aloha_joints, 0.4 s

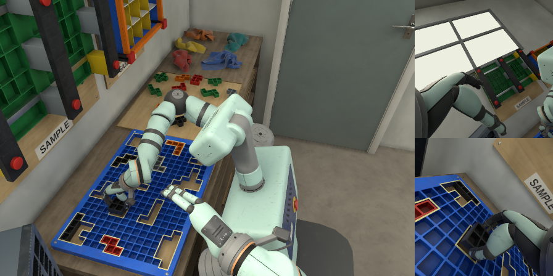R joints 119 39 -90 109 92 -93 129, 534 19 64, 0 0 -100, 100 0 0, 45, tips 13 11 105, 18 68 105, 4 69 105. L joints 157 133 -36 130 156 -93 80, 197 266 474, 65 -49 -58, -63 7 -77, 81, tips 13 10 103, 18 -89 104, 3 -90 105. Torso joints 120. Base. Camera 69 606 954, 20 -73 -65, -96 -27 2
[2.733, 2.314, -0.631, 2.265, 2.721, -1.623, 1.397, 1.00, 0.013, 0.010, 0.103, 0.018, -0.089, 0.104, 0.003, -0.090, 0.105, 2.081, 0.686, -1.579, 1.895, 1.600, -1.630, 2.255, 0.56, 0.013, 0.011, 0.105, 0.018, 0.068, 0.105, 0.004, 0.069, 0.105, 0.120, 0.000, 0.000, 0.000]

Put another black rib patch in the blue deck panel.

[2.733, 2.314, -0.631, 2.265, 2.721, -1.623, 1.396, 1.00, 0.013, 0.010, 0.103, 0.018, -0.089, 0.104, 0.003, -0.090, 0.105, 2.076, 0.692, -1.578, 1.900, 1.598, -1.625, 2.247, 0.38, 0.014, 0.027, 0.102, 0.018, 0.058, 0.104, 0.004, 0.062, 0.104, 0.120, 0.000, 0.000, 0.000]
